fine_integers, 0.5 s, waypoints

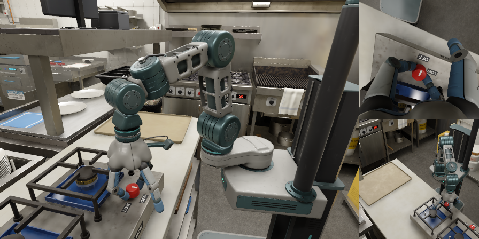R 442 311 1000, 0 0 -100, 50 86 0, 26, tips 0 -23 155, 97 0 156, 0 22 156, -98 0 156. Base. Camera 268 750 1400, 10 -92 -39, -99 -12 2
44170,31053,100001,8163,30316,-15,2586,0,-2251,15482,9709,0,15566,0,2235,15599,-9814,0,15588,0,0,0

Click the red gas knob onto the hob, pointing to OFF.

44090,31015,97782,8161,30308,5,1085,0,1207,13198,9746,0,15556,0,-2760,11203,-9781,0,15604,-1,0,2
